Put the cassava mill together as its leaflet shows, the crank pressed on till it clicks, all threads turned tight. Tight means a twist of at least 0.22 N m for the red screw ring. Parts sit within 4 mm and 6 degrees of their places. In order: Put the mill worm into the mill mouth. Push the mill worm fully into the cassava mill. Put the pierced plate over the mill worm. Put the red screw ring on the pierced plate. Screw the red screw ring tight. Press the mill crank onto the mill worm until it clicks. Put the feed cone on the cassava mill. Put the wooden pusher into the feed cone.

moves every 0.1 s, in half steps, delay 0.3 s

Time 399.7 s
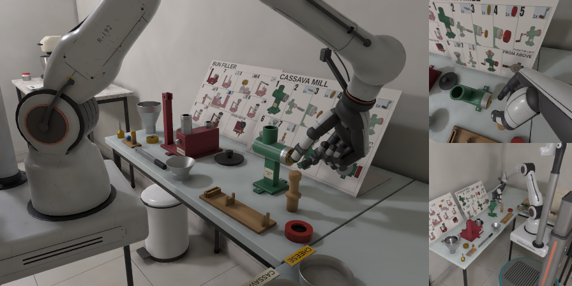C520 R555578436437577511570550551026t521534676i522599678m509562605r486557594l469555585e479469403

R485496476473514477500
R481498478473512477500
R479500478473512477500
R480504476476512476500
R481506474476512476500
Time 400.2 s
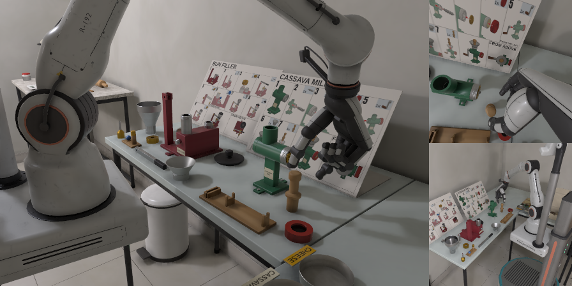C520 R554578426454589499585544530046t521520676i521613678m509562605r486557594l469555585e463459404

R479508473476510476500
R479508473477510474500
R477512472478510475500
R479514473482508477500
R482516472484506477500
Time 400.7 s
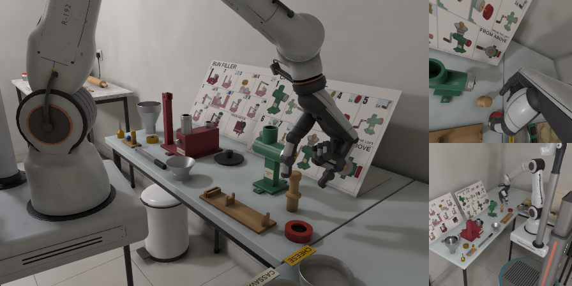C520 R550580418474595483595528512046t521520676i521613678m509562605r486557594l469555585e448454405

R482518472485506480500
R484522473488504483500
R485530471490504484500
R486540472491504487500
R490544478494502489500
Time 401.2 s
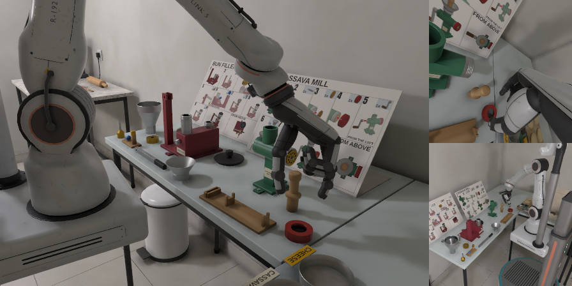C520 R547584410492595470600509502046t521520676i521613678m509562605r486557594l469555585e441453405

R494532489496500494500
R496514494
hold
hold
hold
